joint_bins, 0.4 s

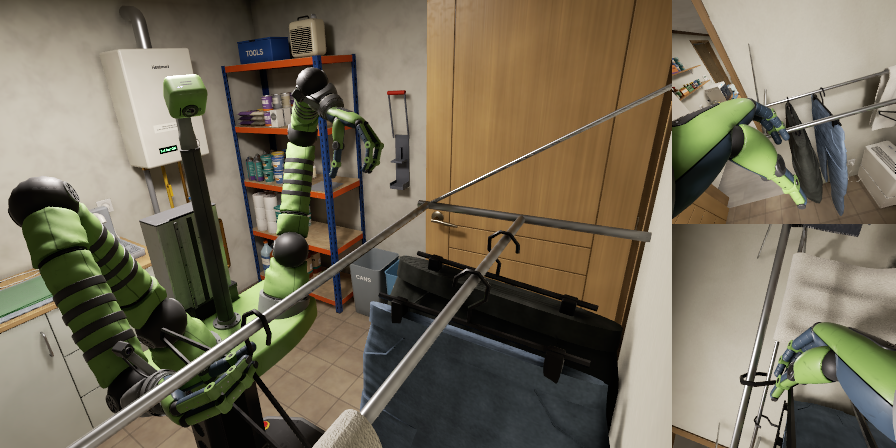R joints -12 0 -40 138 -43 -73 113, 557 -348 1363, 61 68 41, 75 -66 0, 14, tips 15 26 147, 23 57 144, 7 53 143. L joints -42 -13 4 97 -39 65 54, 425 110 1507, 21 -30 -93, -98 -9 -19, 78, tips 15 10 145, 23 -82 144, 6 -83 144. Torso joints 535. Camera 941 -600 1723, -58 72 -37, 80 60 -8

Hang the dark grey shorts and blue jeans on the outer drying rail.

120 68 148 125 91 211 168 56 128 128 128 128 128 128 128 130 129 139 100 122 182 117 53 176 97 128 118 130 128 141 128 128 141 128 128
